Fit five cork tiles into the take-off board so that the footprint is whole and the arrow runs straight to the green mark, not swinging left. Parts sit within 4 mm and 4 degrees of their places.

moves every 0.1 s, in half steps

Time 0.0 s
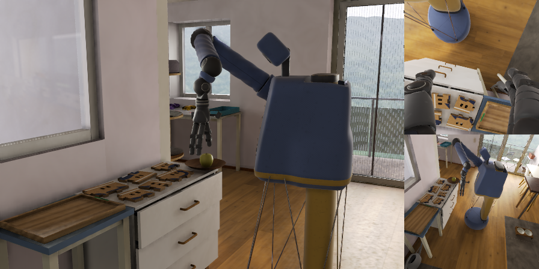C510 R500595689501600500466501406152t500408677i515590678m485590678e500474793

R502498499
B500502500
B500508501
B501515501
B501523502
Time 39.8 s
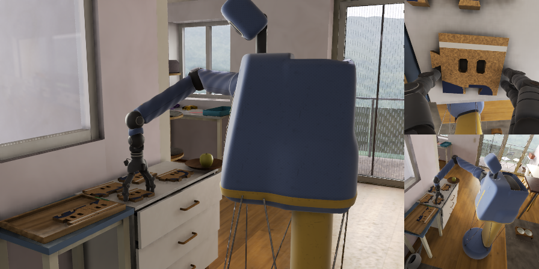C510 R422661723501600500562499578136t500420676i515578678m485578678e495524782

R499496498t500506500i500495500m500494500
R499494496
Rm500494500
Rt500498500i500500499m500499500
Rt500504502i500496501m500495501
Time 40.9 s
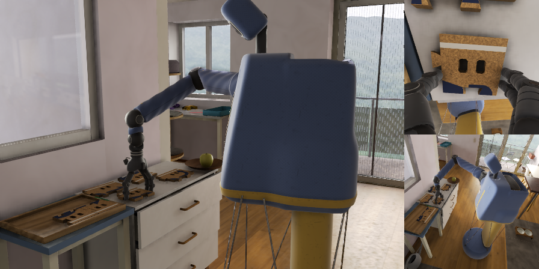C510 R422658723501600500562499578124t500425677i515572678m485572678e496523783

R501460497500502500500
R493460488500510500500
R484462474500520500500
R468466454500536500500
R455472436500552500500e440492465
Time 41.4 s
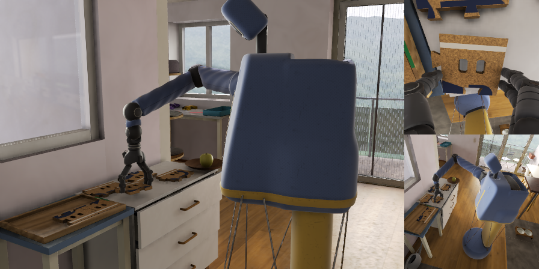C510 R420650720501600500570500572124t500425677i515572678m485572678e493519781

R440482418500568500500
R432488408500578500500
R432496404500582500500
R432496402500584500500e415522438
R429496400500586500500e415522431
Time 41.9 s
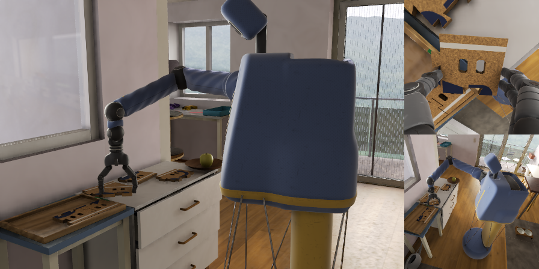C510 R401647696501600499600499507124t500425677i515572678m485572678e471522766

R429496400501584502500e417526424
R428498399501586502500e420516421
R428496399501586502500e421494414
R426494399500586500500e422474405
R429496400500584500500e429486405
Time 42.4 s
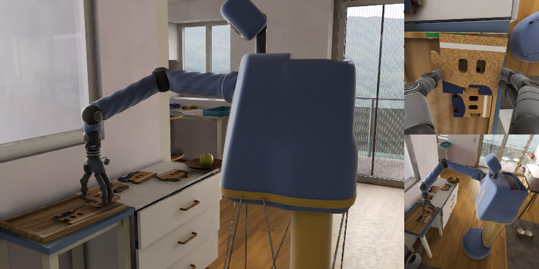C510 R382648670501600500576499435124t500425677i515572678m485572678e450522744

R430494402501584502500e436508408
R430498402501586502500e439506403
R430498402501586502500e441510398
R426498399501586502500e444520395
R432508402500582500500e450520393
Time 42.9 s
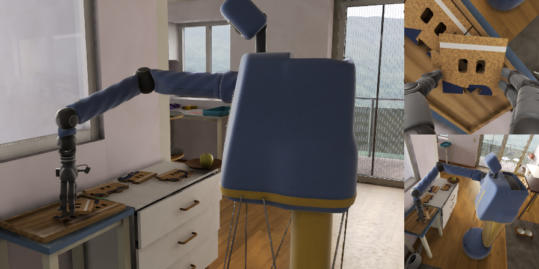C510 R363648645501600500509500400124t500425677i515572678m485572678e433523717

R431506406499582503500e455518391
R440508418501572502500e463512394
R450510427501562502500e470516400
R463510447501546502500e479516427
R477506466499530503500
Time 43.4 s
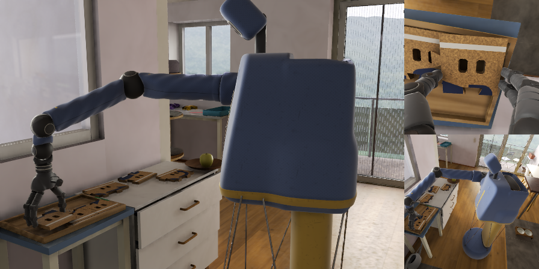C510 R348651625501600500450501413124t500425677i515572678m485572678e424526692

R491506486499514503500
R498504494
hold
hold
hold
hold
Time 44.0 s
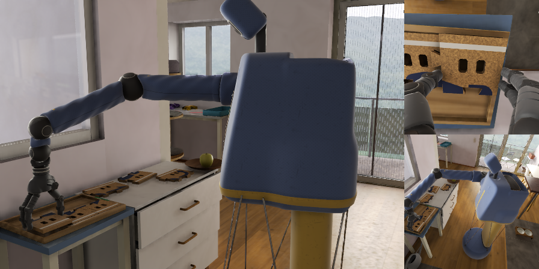C510 R346652623500600500445500416124t500425677i515572678m485572678e424528690

hold
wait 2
R504498499501500497500
R504502500
R504504499501498497500
R502506499
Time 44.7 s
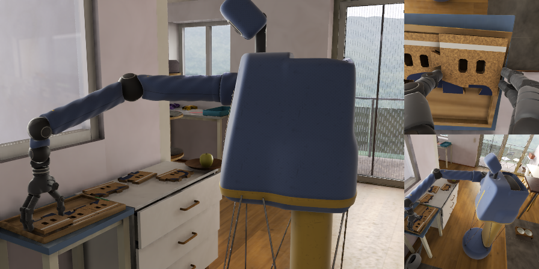C510 R347653623502600500446501416124t500425677i515572678m485572678e424528689

R501506497
R501506497
hold
R503500497
R501496497
R502496499
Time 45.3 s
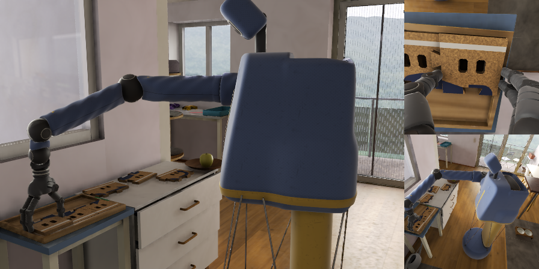C510 R347655623502600500446501416124t500425677i515572678m485572678e424529689

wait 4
Rt500509501i500493501m500492501
Rt500501500i500499500m500499500
Rt500499500i500501500m500501500
R503498497t500498500i500503500m500503500
Rt500497500i500504500m500504500
Rt500496500i500505500m500505500
Rt500498500i500503500
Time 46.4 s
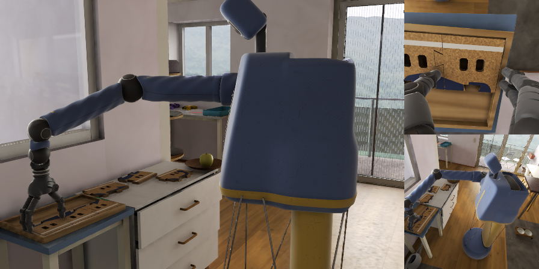C510 R347655623502600500446501416134t500420676i515577678m485576678e424529689

hold
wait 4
R501490497
R502484499500502500500
R504478511500506500500
R509476531500512500500
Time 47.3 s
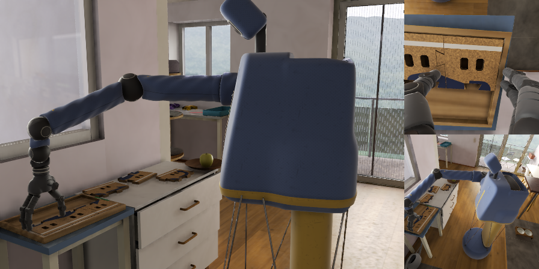C510 R347652624502600500444501417136t500420676i515578678m485578678e424528690

R513476559500522500500e514492555
R519480585500532500500e520472565
R524488606500542500500e529474583
R529492619500548500500e537492599
R530496627499550498500e541514606
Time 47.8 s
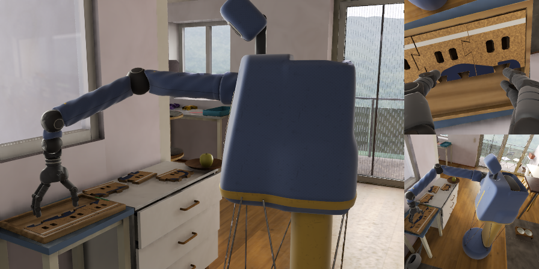C510 R351649644501600500425501434136t500420676i515578678m485578678e431523711

R530496632499550498500e547512604
R531500629500550500500e549514597
R532500631502552499500e554516593
R529494630500552500500e553510587
R533502629499550498500e557518584
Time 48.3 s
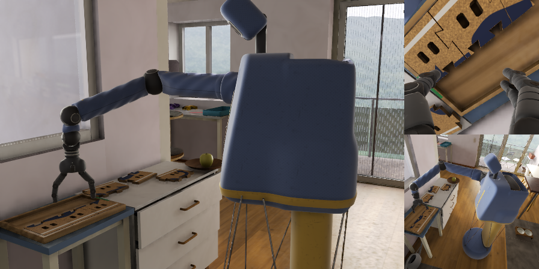C510 R360649681501600499402501479136t500420676i515578678m485578678e445526737

R528492633502552499500e556496575
R533502629502550499500e550488560
R528496628502550499500e552488560
R529500630500550500500e554504559
R531508629500550500500
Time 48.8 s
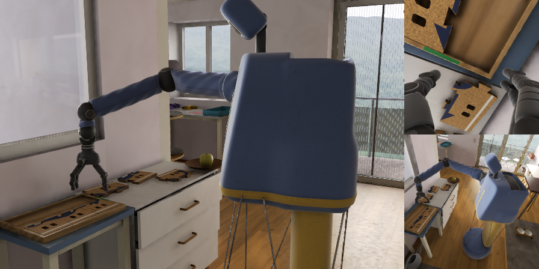C510 R367649716501600499403501525136t500420676i515578678m485578678e460523756

R530512627502548499500
R527512614502544499500e543520542
R521510592502538499500
R516506567503528501500
R512506543503516501500
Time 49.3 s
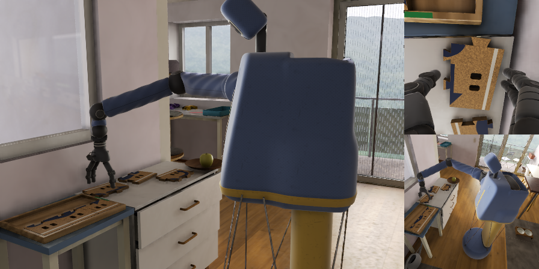C510 R373652742501600499418501557136t500420676i515578678m485579678e472528767

R506500517500508500500
R503498503
hold
hold
hold
R503500501503500501500
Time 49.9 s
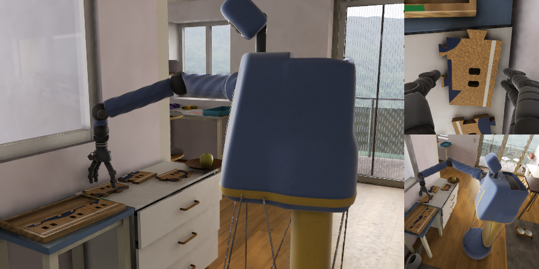C510 R374653746501600499421501561136t500420676i515578678m485578678e473528768

R503506503
R504514505
R501520504
R501524502
R501524497501500502500
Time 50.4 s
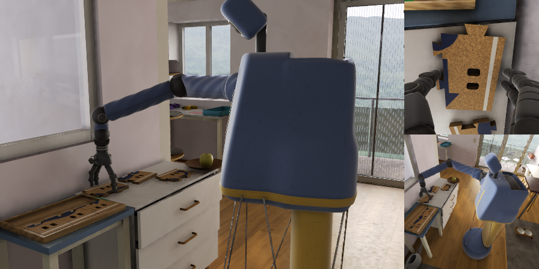C510 R374658747500600500421500561136t500420676i515578678m485578678e473531768

R503516497
R504506499
hold
R501498497
hold
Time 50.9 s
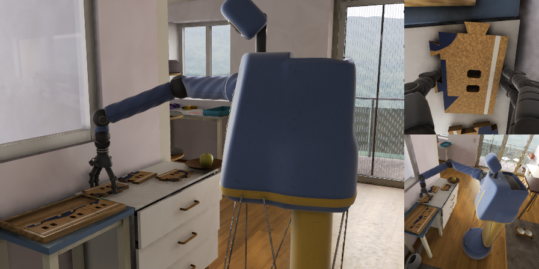C510 R374661747500600500421500562136t500420676i515578678m485578678e473533768

hold
hold
Rt500507500i500495500m500494500e489500493
R499496498
R499496496m500494500
Rt500498500i500501500m500499500
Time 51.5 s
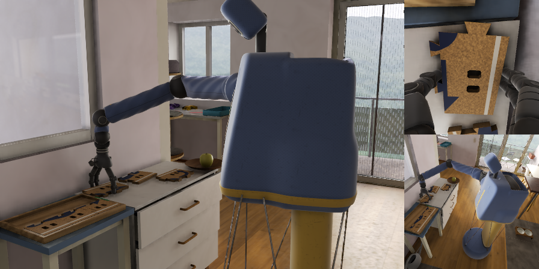C510 R374661747500600500421500562127t500424676i515574678m485574678e472532768

Rt500504502i500496501m500494501
Rt500512503i500490502m500490502
Rt500518502i500486502m500486502
R501494497
R501486497t500517501i500487501m500486501
R502474499
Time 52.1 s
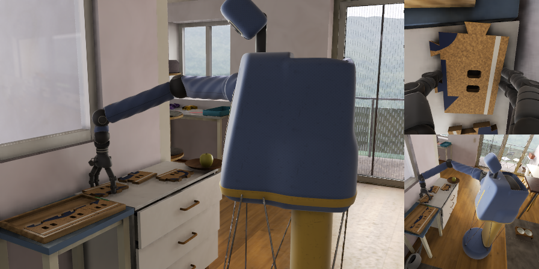C510 R374660747500600500421500562124t500426677i515573679m485573678e473532768

R502462499
R502456495t500517502m500486502
R502456482
R499458464e487478488
R495464436499498498500e475482479
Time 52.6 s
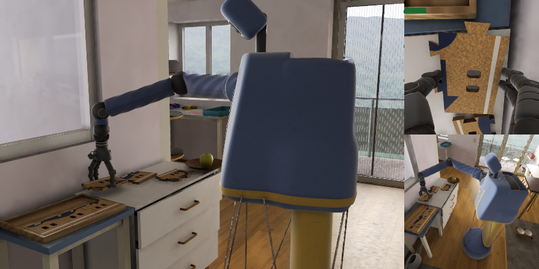C510 R374651744499600500421499562124t500425677i515572679m485572678e473527768

R488470411499496498500e463488469
R479480391499496498500e450500457
R472490378500496500500e443506449
R468498373500496500500e437512440
R462498375500496500500e431510429
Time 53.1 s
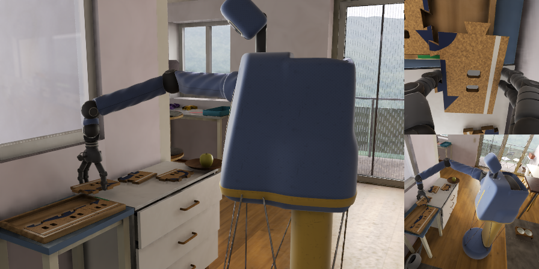C510 R368647717500600500419500559124t500425677i515572678m485572678e462525758

R457504377499494498500e430514426
R451504384e430516421
R454510398500496500500e437520423
R459510417500496500500e447520432
R467510440e460520444
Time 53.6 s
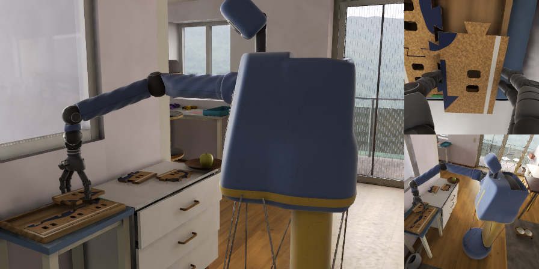C510 R356650689501600500417501556124t500425677i515572678m485572678e445528738

R477506462e473516461
R489504483e485514482
R498500494e493504492
Re497510497
hold
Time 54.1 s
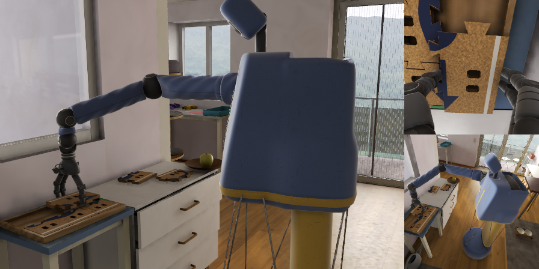C510 R353652685501600500417501555124t500425677i515572679m485572678e442530733

hold
hold
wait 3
R501498497
R503502497502498499500
R505506496504498499500
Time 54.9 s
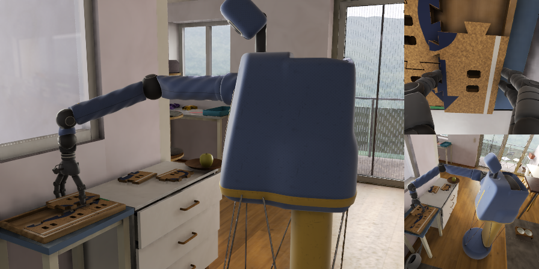C510 R353653684501600500416501555124t500425677i515572678m485572678e442531733

R505504496
R503504497
R502502499
R501502497
hold
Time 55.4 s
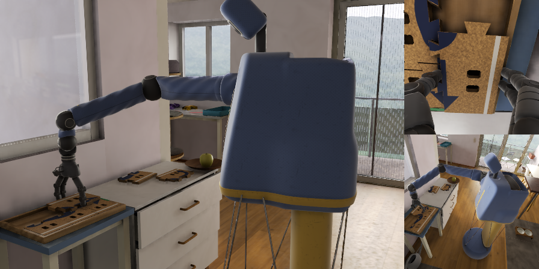C510 R353655684501600501416501555124t500425677i515572678m485572678e441532732

R501498497
hold
R501496497
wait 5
Rt500517502m500487502
Rt500508501i500494501m500494501
Rt500499500i500501500m500501500
Rt500498500i500502500m500502500
Rt500497500i500503500m500503500
Rt500497500i500504500m500504500
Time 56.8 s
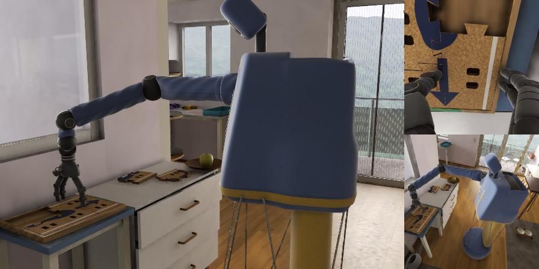C510 R353655684501600501416501555129t500422677i515574679m485574678e441532732

Rt500497500i500504500
R502498499m500503500
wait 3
R501490497i500501500
R504484499
R510478509t500501500
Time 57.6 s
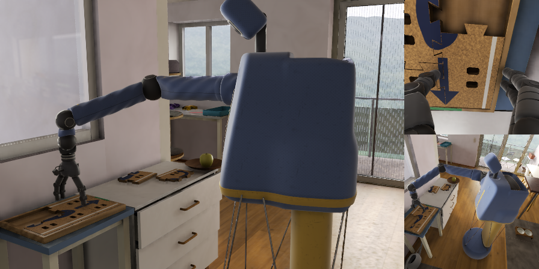C510 R353654684501600501416501555136t500419677i515578679m485578678e442531733

R522476524
R535476549500498500500
R548480572
R558488594497496499500e558488577
R565494606497494499500e568490579
